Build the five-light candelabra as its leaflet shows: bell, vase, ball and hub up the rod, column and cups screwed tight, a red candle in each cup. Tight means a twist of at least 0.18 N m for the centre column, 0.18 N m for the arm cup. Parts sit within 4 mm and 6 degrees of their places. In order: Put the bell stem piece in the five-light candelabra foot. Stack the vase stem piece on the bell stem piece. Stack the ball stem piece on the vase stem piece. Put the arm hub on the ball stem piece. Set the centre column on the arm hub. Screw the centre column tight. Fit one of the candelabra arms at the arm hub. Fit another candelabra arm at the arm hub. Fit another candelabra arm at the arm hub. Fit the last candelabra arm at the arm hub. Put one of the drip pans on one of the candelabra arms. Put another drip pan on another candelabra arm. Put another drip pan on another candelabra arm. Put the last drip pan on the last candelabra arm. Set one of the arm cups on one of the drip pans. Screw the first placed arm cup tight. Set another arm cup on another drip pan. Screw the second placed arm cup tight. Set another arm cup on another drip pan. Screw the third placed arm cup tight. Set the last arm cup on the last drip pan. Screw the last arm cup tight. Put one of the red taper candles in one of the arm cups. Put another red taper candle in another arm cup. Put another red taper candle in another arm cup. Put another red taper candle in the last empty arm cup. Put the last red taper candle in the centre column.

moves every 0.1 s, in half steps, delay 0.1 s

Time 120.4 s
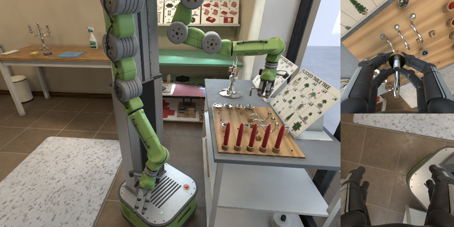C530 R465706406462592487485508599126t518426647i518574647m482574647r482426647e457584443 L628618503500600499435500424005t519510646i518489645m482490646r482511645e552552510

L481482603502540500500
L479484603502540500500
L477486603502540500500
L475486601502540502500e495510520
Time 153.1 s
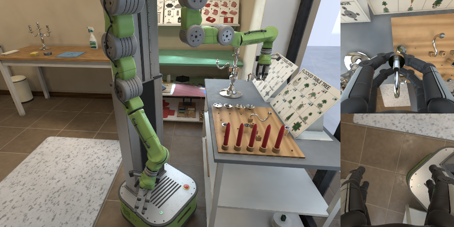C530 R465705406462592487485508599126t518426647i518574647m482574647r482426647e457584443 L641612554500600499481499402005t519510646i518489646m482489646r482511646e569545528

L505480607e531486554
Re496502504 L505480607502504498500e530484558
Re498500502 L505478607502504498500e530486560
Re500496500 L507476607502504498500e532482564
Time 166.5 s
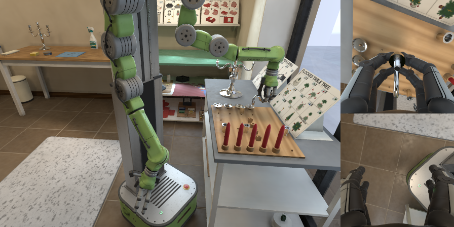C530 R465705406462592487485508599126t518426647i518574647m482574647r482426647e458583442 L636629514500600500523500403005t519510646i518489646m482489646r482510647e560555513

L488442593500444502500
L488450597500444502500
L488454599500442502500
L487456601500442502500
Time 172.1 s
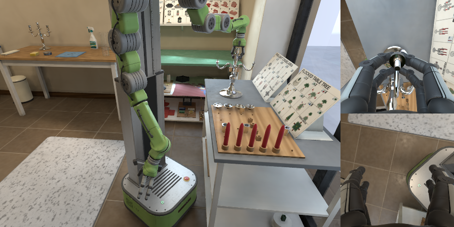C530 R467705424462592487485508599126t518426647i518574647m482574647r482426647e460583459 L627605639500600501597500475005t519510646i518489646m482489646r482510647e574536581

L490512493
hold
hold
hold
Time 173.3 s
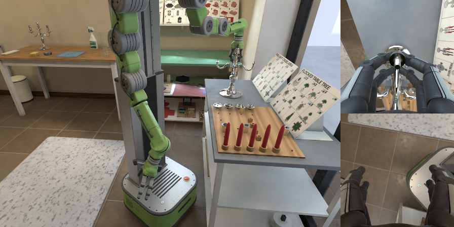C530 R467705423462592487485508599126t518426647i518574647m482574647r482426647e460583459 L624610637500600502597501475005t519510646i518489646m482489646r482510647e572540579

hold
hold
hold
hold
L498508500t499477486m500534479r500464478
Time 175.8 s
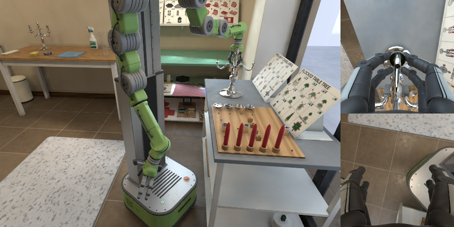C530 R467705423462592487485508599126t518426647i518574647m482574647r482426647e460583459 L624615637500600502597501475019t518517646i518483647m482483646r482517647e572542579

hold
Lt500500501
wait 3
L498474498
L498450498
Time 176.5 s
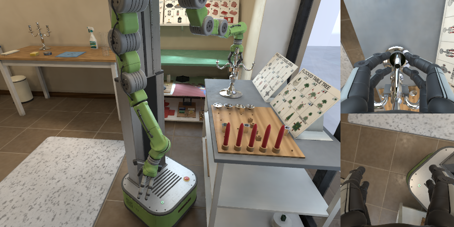C530 R467705423462592487485508599126t518426647i518574647m482574647r482426647e460583459 L624615637500600502597501475024t518520647i518480647m482480647r482520647e572542579

L498432500e500480500
L496430498500502500500t500502500i500498500m500498500r500502500e500478500
L492418497500506500500t500508500i500492500m500492500r500507500e498472500
Re498500500 L484410495498512502500t500513500i500487500m500487500r500513500e494468500
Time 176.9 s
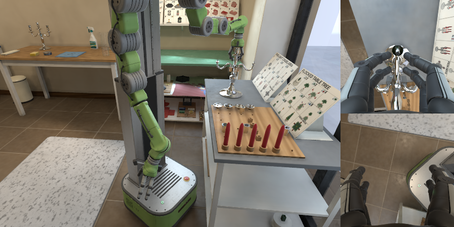C530 R467705423462592487485508599126t518426647i518574647m482574647r482426647e460583459 L624603637500600503597500475024t518520647i518480647m482480647r482521647e571539579

L464410492498516502500t500514500i500486500m500486500r500514500
L445418486498520500500
L419444477498520500500
L404474470498520502500e438506462
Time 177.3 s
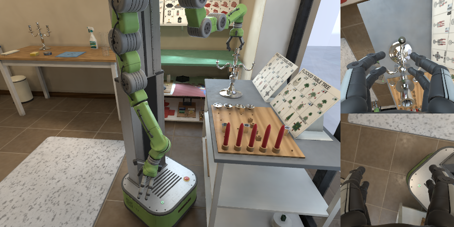C530 R467705424462592487485508599126t518426647i518574647m482574647r482426647e460583459 L617585636501600503594500465052t518535647i518467647m482467647r482534647e567534576

Re498498500 L398504461498522502500e435518452
L403524452498522502500m500499500e436528444
L424536439498520504500e446542440
Re496500504 L451536429498518502500e456542439
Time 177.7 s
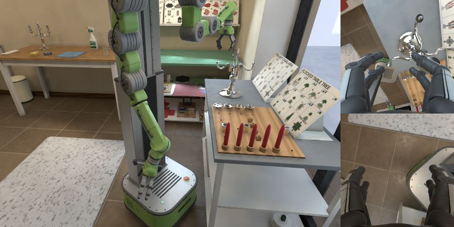C530 R467705423462592487485508599126t518426647i518574647m482574647r482426647e460583459 L598584628502600503587500451055t518536647i518465647m482465647r482536647e553538566

Re498498502 L487532417498518502500e472536440
Re500496500 L520524409498520502500e485526447
L548520407498522502500e501514458
L566514410496522502500e512504471
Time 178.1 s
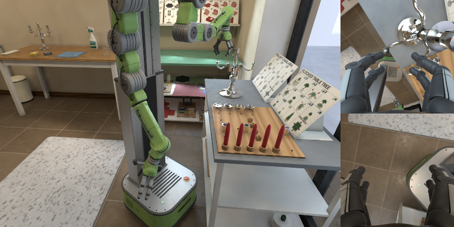C530 R467705423463592487485508599126t518426647i518574647m482574647r482426647e460583460 L594590612501600503580501440055t518536647i518465647m482464647r482536647e546546553

L578510417496522502500e521500481
L583508421498522500500e529500486
L585508425498522500500e535500490
Re498498502 L587510427498522498500e541502493
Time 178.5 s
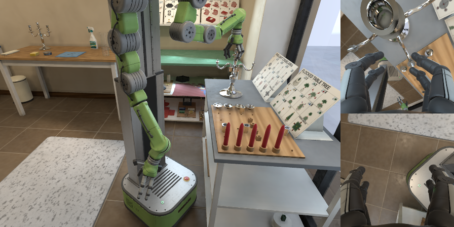C530 R467705423462592487485508599126t518426647i518574647m482574647r482426647e460583460 L609592595500600502569501428055t518536647i518465647m482464647r482536647e550547548

Re500498500 L587516431498520498500e545504493
L583526433498520498500
L573544433498522498500
L560562434500522498500
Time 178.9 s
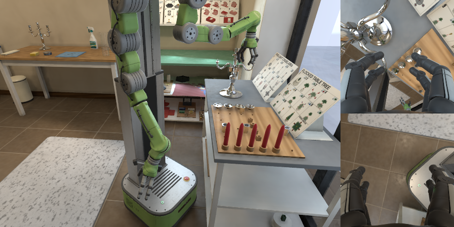C530 R467705423462592487485508599126t518426647i518574647m482574647r482426647e460583460 L627596580500600501558501418055t518536647i518465647m482464647r482536647e559547546

L542574433500522498500
L529582430500522498500
L513586431500522498500
L500590434500520498500
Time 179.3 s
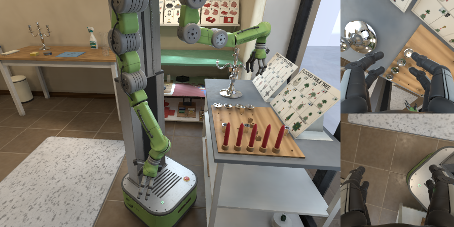C530 R467705423462592487485508599126t518426647i518574647m482574647r482426647e460583460 L638611566500600501544501410056t518536647i518465647m482464647r482536647e564553542

L488596443498520496500
L479602453498522498500
L474604462500522498500
L474602466500522498500
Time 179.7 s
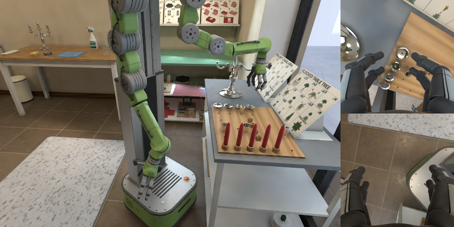C530 R467705423462592487485508599126t518426647i518574647m482574647r482426647e460583460 L637631554500600500530500404056t518536647i518465647m482464647r482536647e562561538

L478588472500518498500
L483570479500514498500
L489538489
hold
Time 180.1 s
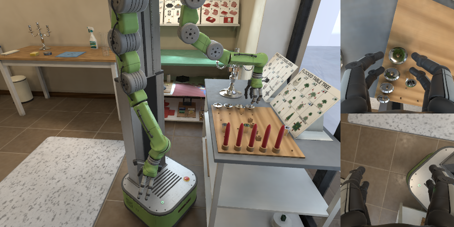C530 R467705423462592487485508599126t518426647i518574647m482574647r482426647e460583460 L633649548500600500517500401056t518536647i518465647m482464647r482536647e559567536

L496500500
hold
hold
hold
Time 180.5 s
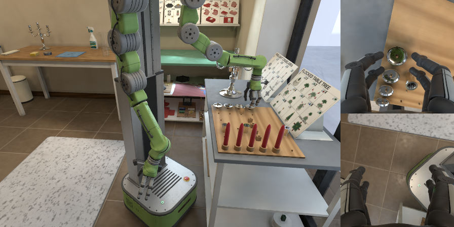C530 R467705423462592487485508599126t518426647i518574647m482574647r482426647e460583459 L632651547501600500516500401056t518536647i518465647m482464647r482536647e559567535

L498510500
L498524500498502500500
L498538500
L500542500
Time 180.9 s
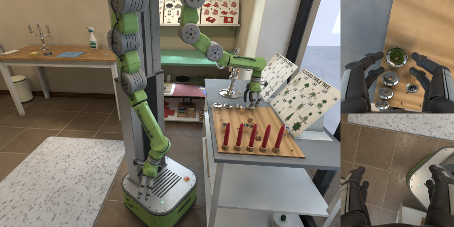C530 R467705423462592487485508599126t518426647i518574647m482574647r482426647e460583460 L632654547500600499515499401056t518536647i518465647m482464647r482536647e559568536

L498530500
hold
hold
Lt500497500i500503500m500503500r500497500
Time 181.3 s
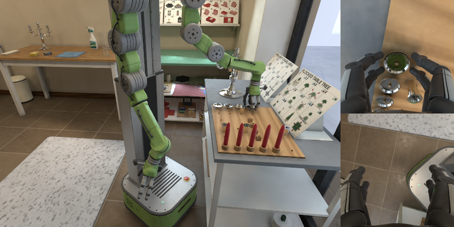C530 R467705423462592487485508599126t518426647i518574647m482574647r482426647e460583460 L632660547500600499515499401056t518536647i518465647m482464647r482536647e561569536

Lt500491500i500509500m500508500r500491500
Lt500487500i500512500m500512500r500488500
Lt500497499i500504499m500503499r500497499
Lt500495498i500509498m500508498r500492498
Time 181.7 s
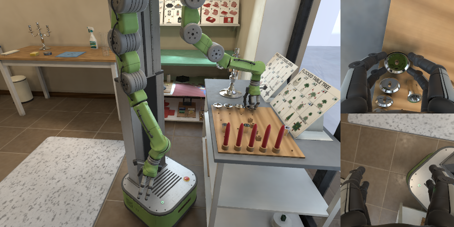C530 R467705423462592487485508599126t518426647i518574647m482574647r482426647e460583460 L632659547501600499515499401040t518528647i518472647m482471647r482528647e561569536

Lt500493498i500511497m500510498r500490497
Lm500510498
hold
hold
Lt500494498
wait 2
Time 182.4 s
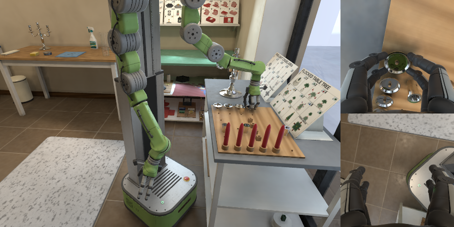C530 R467705423462592487485508599126t518426647i518574647m482574647r482426647e460583460 L632660547500600499515499401038t519527646i518473647m482472646r482528646e561569536

L498474502
L498446502
L499416510500498500500e484488499
L501400520e490482503
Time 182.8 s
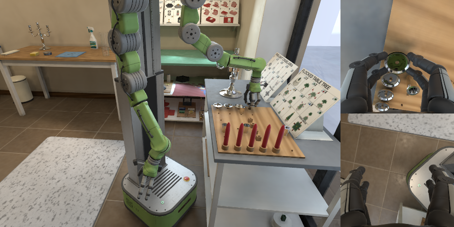C530 R467705423462592487485508599126t518426647i518574647m482574647r482426647e460583459 L632653547501600499515499401038t519527646i518473647m482472646r482528646e559568536

L504390530500498502500e499476508
Re498500500 L506390536500498502500
L509392545500496502500
L509394551
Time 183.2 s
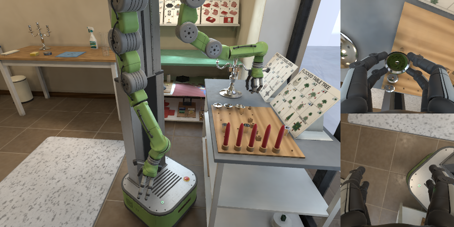C530 R467706423462592487485508599126t518426647i518574647m482574647r482426647e460583459 L633630554501600499517499401038t519527646i518473647m482472646r482528646e558564537

L508394555500498502500
L508396557500498502500
L508396559500496502500
L508398557
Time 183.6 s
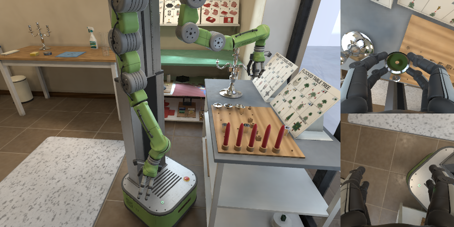C530 R467705423462592487485508599126t518426647i518574647m482574647r482426647e460583459 L636609565501600499519499402038t519527646i518473647m482472646r482528646e562556541

L507414549
L506434538502498500500
L503462522
L499484508
